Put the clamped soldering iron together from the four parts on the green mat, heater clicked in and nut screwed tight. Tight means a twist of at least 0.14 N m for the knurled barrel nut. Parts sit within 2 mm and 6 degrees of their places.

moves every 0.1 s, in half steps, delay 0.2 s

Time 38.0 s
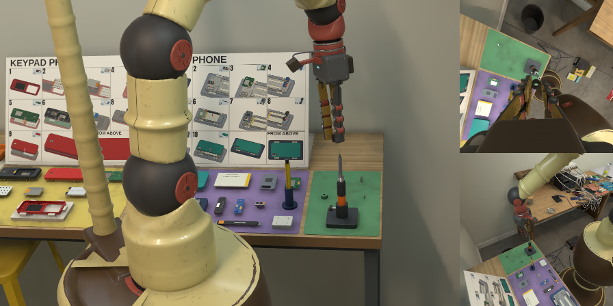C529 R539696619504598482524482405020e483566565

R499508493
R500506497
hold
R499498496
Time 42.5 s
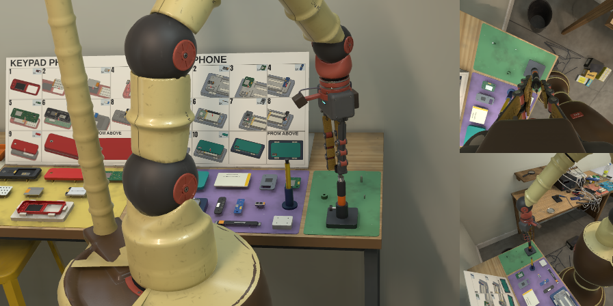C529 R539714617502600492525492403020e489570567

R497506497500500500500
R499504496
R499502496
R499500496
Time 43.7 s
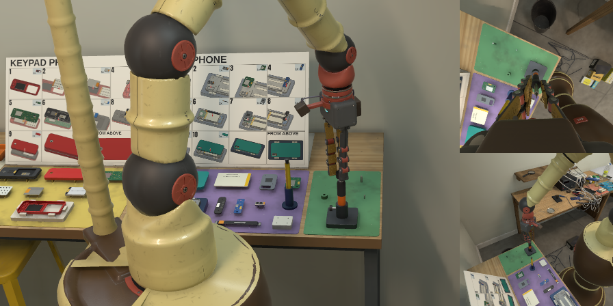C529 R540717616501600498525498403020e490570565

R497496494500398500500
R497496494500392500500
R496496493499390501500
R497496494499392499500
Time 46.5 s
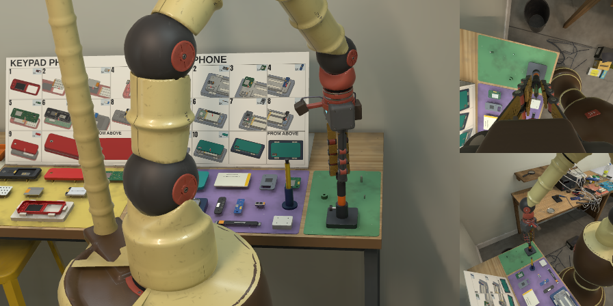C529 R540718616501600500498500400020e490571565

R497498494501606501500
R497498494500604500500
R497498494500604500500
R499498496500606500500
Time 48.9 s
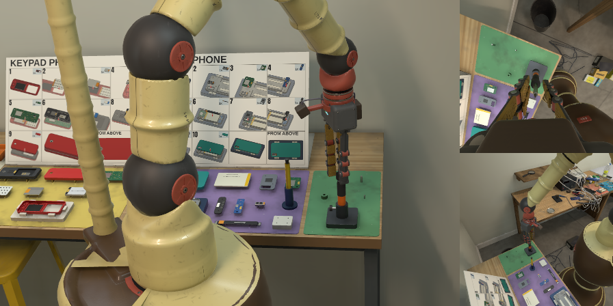C529 R540718616500600500531500405031e491571565

R499498499500392500500
R499498499500392500500
R500496497500394500500
R500496497500394500500
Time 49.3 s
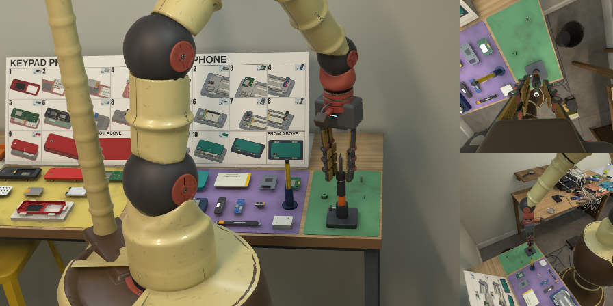C529 R540718616500600500586500449031e491571565

R497496497501392501500
R497498497501392501500
R499498496501392499500
R500496497501392499500
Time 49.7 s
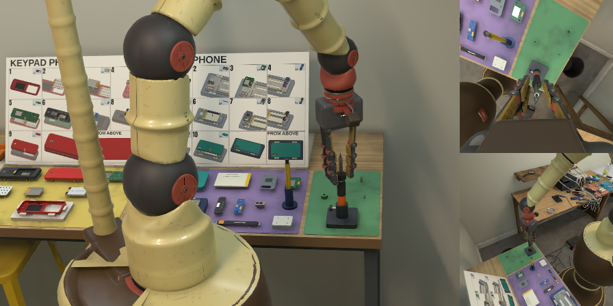C529 R540718616500600500596500528031e491571565

R497496497500392500500
R499496499500392500500
R500496497500392500469
R500496497500394500500
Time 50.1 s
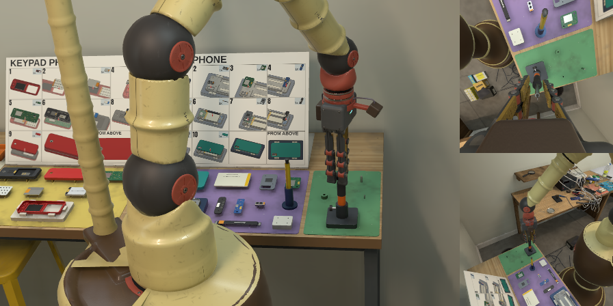C529 R540718615500600500536500593031e491571565

R499496499500400500500
R497498497501438499500
R497498497501478499500
R499496496
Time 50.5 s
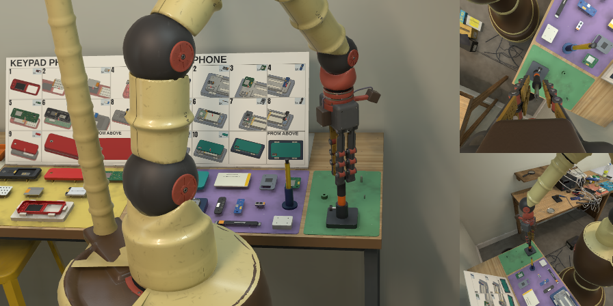C529 R540718615500600499458500591028e491571565

Re513498515
hold
hold
hold
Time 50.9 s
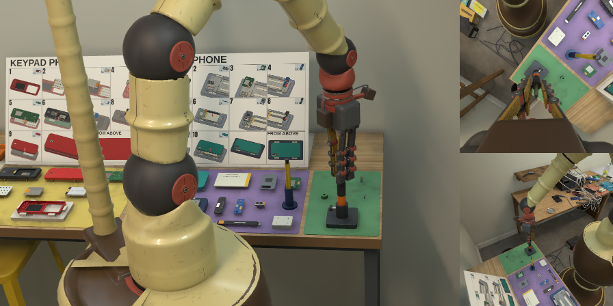C529 R540718616500600500449500586021e491571565

R499496496500546500500
R499496496501592501500
R499498496501608501500
R499498496500610500500
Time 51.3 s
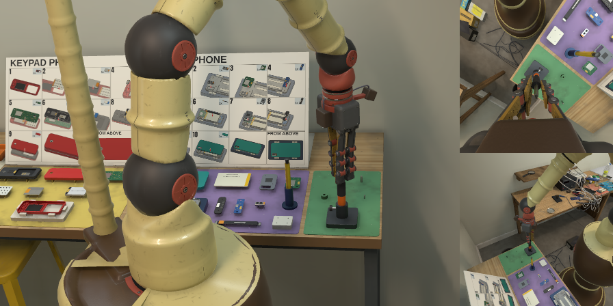C529 R540718616500600500453500588020e491570565

R497498494500610500500
R499498493501608501500
R499498493501608501500
R499498493500610500500
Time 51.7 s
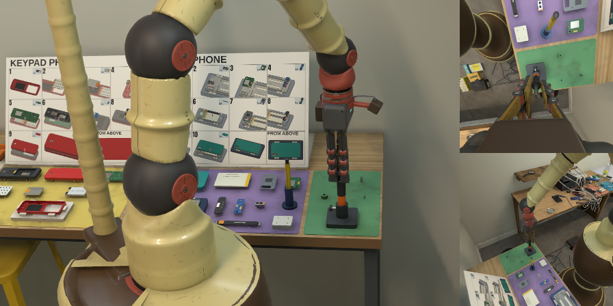C529 R540718616500600500531500595020e491571565

R498498491499610501500
R498498491499610501500
R496498493499610501500
R496498493499610501500
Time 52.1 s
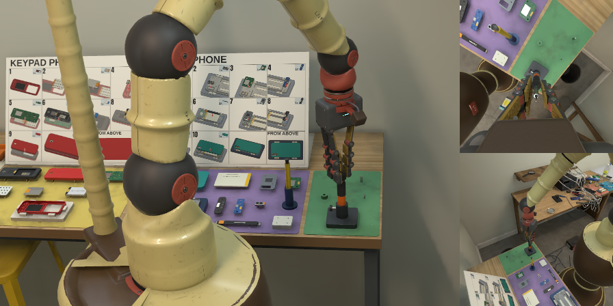C529 R540718616500600501594500533020e491571565

R496498493499610501500
R496496493499610501500
R496496493500608503500
R495496494501608501500
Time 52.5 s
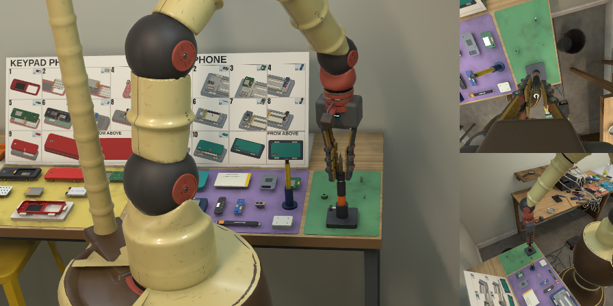C529 R540718616501600500588499453020e491571565

R495496494500610500500
R495498494500610503500
R495498494500610503500
R496498496501610501500
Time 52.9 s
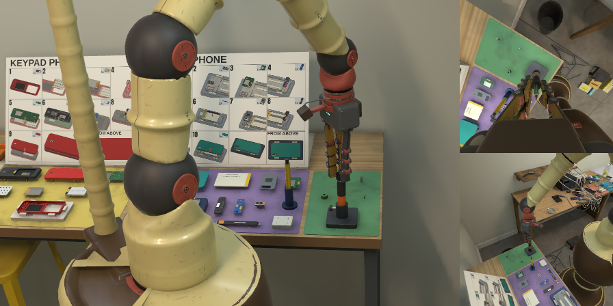C529 R540719616501600500536500407020e490571565

R496498496501610501500
R496498496501610501500
R495498497500608500500
R496498498500608500500
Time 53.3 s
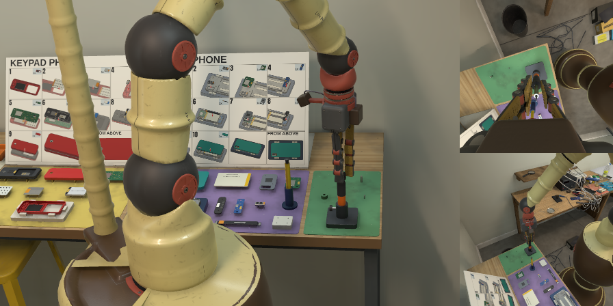C529 R540719616500600500456500410020e491571565

R496496498501610501500
R496496498500610500514
R497498497500610500511
R497498497501602499500
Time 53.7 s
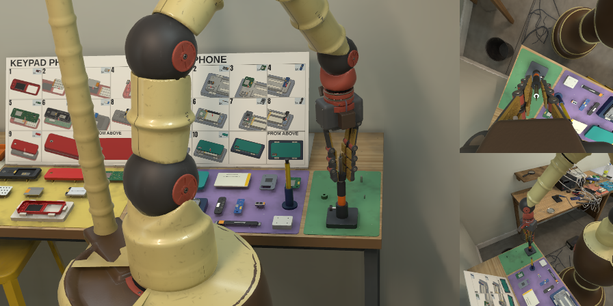C529 R540719616500600500402500480020e491571565

R497498497501564499500
R497498497500514500500
R499496499500458500500
R501494499500414500500
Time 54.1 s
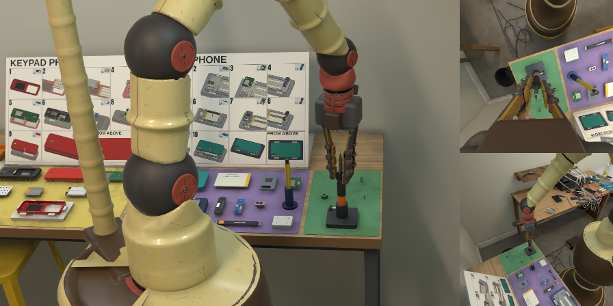C529 R540719616500600500410500544021e491571565

R500496497500396500500
R500496497500392500500
R500496497501392501500
R500496497501392501500
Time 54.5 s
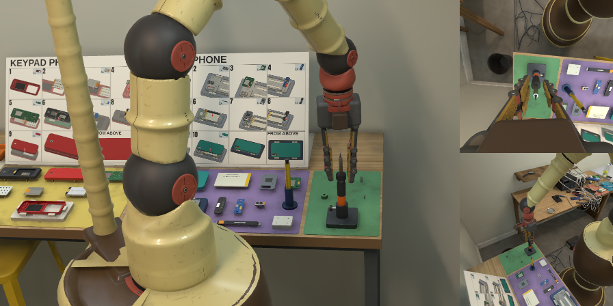C529 R540719616500600499400500496031e491571565

R500498497500392500500
R499496499501392499500
R497496497500392500500
R499496496500394500500
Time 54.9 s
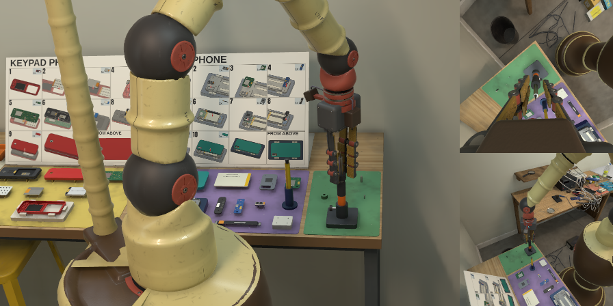C529 R540719616500600500435500424031e491571565

R500498497500394500500
R500498497500392500500
R500498497500392500500
R500498497500392500500
